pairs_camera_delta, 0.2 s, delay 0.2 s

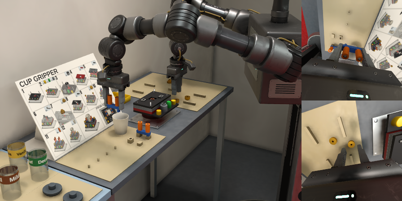R 118 -45 1865, 0 92 38, -53 32 -79, 35. L -133 14 1486, 0 93 38, -85 -20 48, 55. Base. Camera 728, 0 -92 -38

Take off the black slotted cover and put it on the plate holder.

R: position x=-37 y=-37 z=-64 rotation rx=+0.0 ry=+27.2 rz=+10.8 grip=+40 | L: position x=+0 y=+0 z=+0 grip=-6
